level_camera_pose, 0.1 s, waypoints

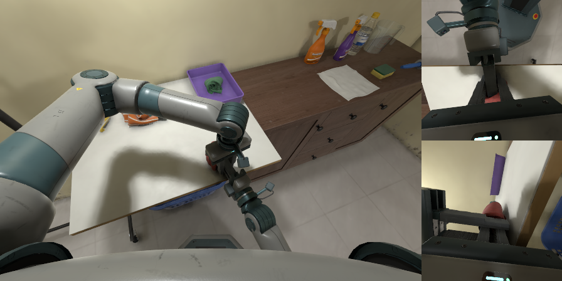R 24 584 340, -46 0 89, 0 100 0, 10. L 52 600 287, 0 100 0, -88 0 -47, 28. Base. Head 0 56. Camera 1446, 0 83 56, 100 0 0
R506646335454500589500600500010 L513650322500600500412500453028 B500500500 E500500

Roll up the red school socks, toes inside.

R507646333454500589501600500010 L513650322501600500411500454028 B500500499 E504499
